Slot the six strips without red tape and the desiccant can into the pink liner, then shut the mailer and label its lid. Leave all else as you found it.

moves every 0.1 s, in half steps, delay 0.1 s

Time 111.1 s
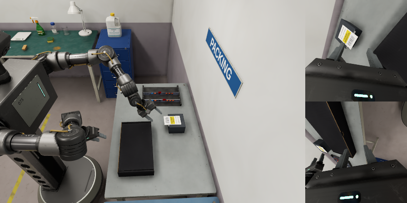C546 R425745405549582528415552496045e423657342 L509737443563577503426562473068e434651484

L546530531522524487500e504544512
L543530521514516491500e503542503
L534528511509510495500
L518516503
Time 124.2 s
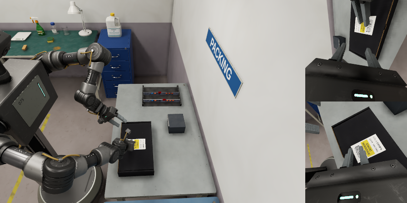C546 R465745402515571569598500479026e418663316 L455727422570571491430571509060e429634460

R492414465 L497444529
R494420467500500500512 L500464522
R495440474 L500482511
R496460483
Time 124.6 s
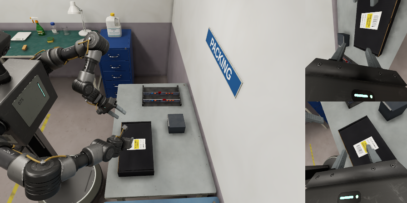C546 R463727395516571569598499478060e413650307 L454716427570571491430571509060e427624469

R497480492
hold
hold
hold
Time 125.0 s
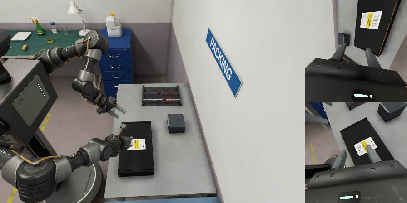C546 R463723393516571569598500478060e411646304 L454716427570571491430571509060e426623470

L500500500
hold
hold
hold
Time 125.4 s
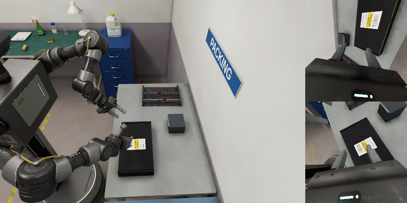C546 R463724393516571569598500478060e411646304 L454716427570571491430571509060e426623470

hold
hold
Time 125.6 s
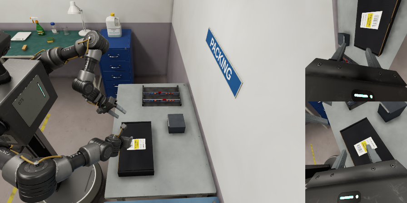C546 R463724393516571569598500478060e411646304 L455716427570571491430571509060e426623470

hold
R500500500
done
